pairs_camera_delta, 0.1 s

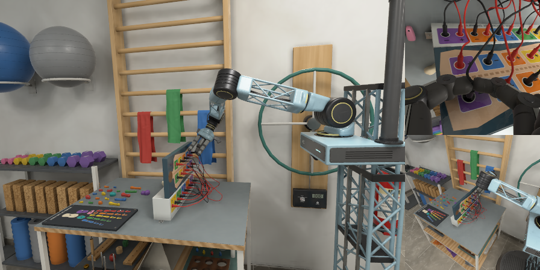R -39 119 1592, -47 87 -11, -9 -18 -98, 0, tips 0 -11 156, 30 113 166, 0 9 159, -30 113 166. Camera 1394, -4 -99 -15

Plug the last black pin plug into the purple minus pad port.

position x=-14 y=-1 z=+2 rotation rx=+0.0 ry=-0.1 rz=+0.1 grip=+1 thumb thumb_x=+0 thumb_y=+17 thumb_z=-12 index index_x=+0 index_y=-8 index_z=+5 middle middle_x=+0 middle_y=-30 middle_z=-22 ring ring_x=+0 ring_y=-8 ring_z=+5
